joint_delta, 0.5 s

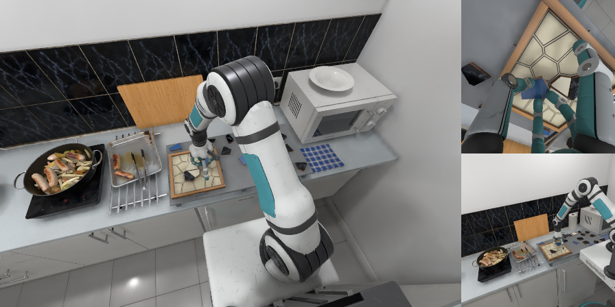R joints -20 37 108 0 36 -52, 539 173 127, -1 0 -100, 32 95 -1, 31, tips 0 -23 147, 89 -29 145, 14 20 147, -14 19 147, -92 -30 144. Torso joints 861. Base. Camera 14 170 898, 57 -14 -81, -24 -97 0

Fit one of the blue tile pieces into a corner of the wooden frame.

R422615289505592164485t500509496i501500500m495493496r505494496l502501501 B500500500
